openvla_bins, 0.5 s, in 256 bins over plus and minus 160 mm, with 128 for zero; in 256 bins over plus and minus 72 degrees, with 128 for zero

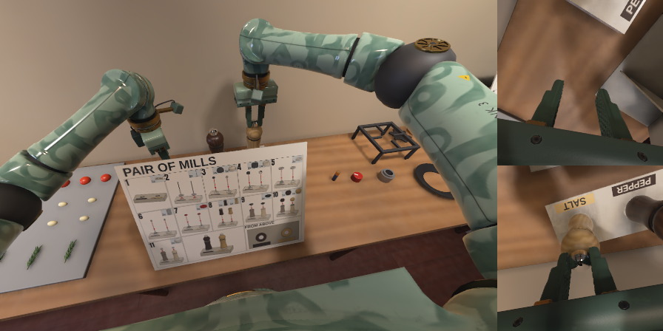R 18 -136 547, 0 63 78, -97 18 -14, 24. L -249 -24 529, 0 63 77, 52 66 -54, 41. Base. Head -9 51. Camera 545, 0 -63 -77

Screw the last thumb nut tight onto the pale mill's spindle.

128 127 128 128 190 204 0 128 128 128 128 128 128 96 128 128 128 128 128
